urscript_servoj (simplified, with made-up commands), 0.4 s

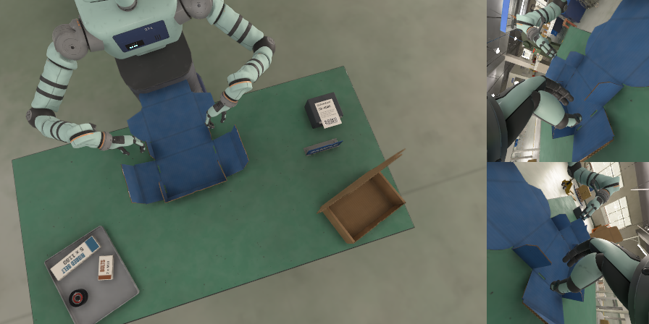R joints 42 55 -14 117 112 -89 -14, 479 -178 138, 28 8 -96, 9 99 10, 40, tips 13 8 105, 17 61 106, 4 61 105. L joints 46 49 -16 116 109 -93 -11, 486 146 138, 28 -9 -96, -5 99 -10, 27, tips 13 -19 104, 18 -57 105, 3 -60 105. Torso joints 193. Base. Camera 932 77 1259, -23 9 -97, 37 93 0
right: servoj([0.7276, 0.9681, -0.2414, 2.0483, 1.9512, -1.5588, -0.2402])
right: rq_move(128)
right: set_thumb([0.013, 0.008, 0.105])
right: set_index([0.017, 0.061, 0.106])
right: set_middle([0.004, 0.061, 0.105])
left: servoj([0.7967, 0.8625, -0.2826, 2.0207, 1.9096, -1.6236, -0.1927])
left: rq_move(169)
left: set_thumb([0.013, -0.019, 0.104])
left: set_index([0.018, -0.057, 0.105])
left: set_middle([0.003, -0.060, 0.105])
set_torso([0.193])
set_base([0.000, 0.000, 0.0000])

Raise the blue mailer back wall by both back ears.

right: servoj([0.8199, 0.9216, -0.3729, 2.1275, 1.7997, -1.5980, -0.1259])
right: rq_move(156)
right: set_thumb([0.013, 0.018, 0.105])
right: set_index([0.017, 0.061, 0.105])
right: set_middle([0.004, 0.060, 0.105])
left: servoj([0.8743, 0.8067, -0.4060, 2.0898, 1.7640, -1.6679, -0.0934])
left: rq_move(162)
left: set_thumb([0.012, -0.018, 0.104])
left: set_index([0.017, -0.060, 0.105])
set_base([0.000, 0.000, 0.0003])
